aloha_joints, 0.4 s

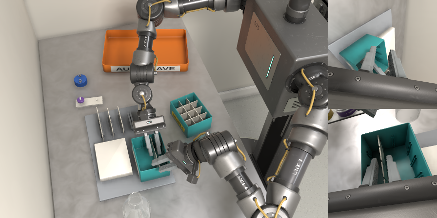R joints 87 9 -120 85 -5 12 -99, 526 131 67, -3 82 -57, 100 4 0, 19. L joints 56 47 -55 135 -78 -54 36, 531 223 128, 74 -23 -63, 55 -34 76, 28. Torso joints 701. Camera 657 810 1174, -15 -61 -78, -97 23 0
[0.969, 0.828, -0.962, 2.349, -1.359, -0.937, 0.625, 0.25, 1.519, 0.149, -2.097, 1.492, -0.090, 0.201, -1.728, 0.18, 0.701]

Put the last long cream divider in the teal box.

[0.971, 0.827, -0.964, 2.350, -1.362, -0.938, 0.629, 0.25, 1.562, 0.165, -2.076, 1.532, -0.112, 0.198, -1.699, 0.18, 0.701]
